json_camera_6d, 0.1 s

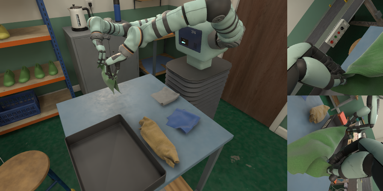R -229 -171 840, -21 90 39, 48 44 -76, 0, tips 13 42 103, 17 54 105, 4 32 102. L -139 -84 710, -11 82 57, 94 -10 33, 0, tips 13 -31 105, 18 -41 105, 5 -40 105. Base. Camera 576, -1 -80 -60
{"right": {"position": [-0.229, -0.171, 0.840], "rotation": [0.855, -0.025, 0.519, 0.476, 0.437, -0.763], "gripper": 0.000, "thumb": [0.013, 0.042, 0.103], "index": [0.017, 0.054, 0.105], "middle": [0.004, 0.032, 0.102]}, "left": {"position": [-0.139, -0.084, 0.710], "rotation": [-0.321, -0.570, 0.757, 0.940, -0.097, 0.326], "gripper": 0.000, "thumb": [0.013, -0.031, 0.105], "index": [0.018, -0.041, 0.105], "middle": [0.005, -0.040, 0.105]}, "base": [0.000, 0.000, 0.000]}

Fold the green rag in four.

{"right": {"position": [-0.226, -0.193, 0.832], "rotation": [0.880, -0.021, 0.474, 0.434, 0.441, -0.786], "gripper": 0.000, "thumb": [0.014, 0.052, 0.099], "index": [0.017, 0.047, 0.103], "middle": [0.004, 0.033, 0.102]}, "left": {"position": [-0.150, -0.096, 0.696], "rotation": [-0.299, -0.576, 0.760, 0.944, -0.062, 0.325], "gripper": 0.000, "thumb": [0.016, -0.064, 0.088], "index": [0.015, -0.021, 0.094], "middle": [0.004, -0.031, 0.100]}, "base": [0.000, 0.000, 0.000]}
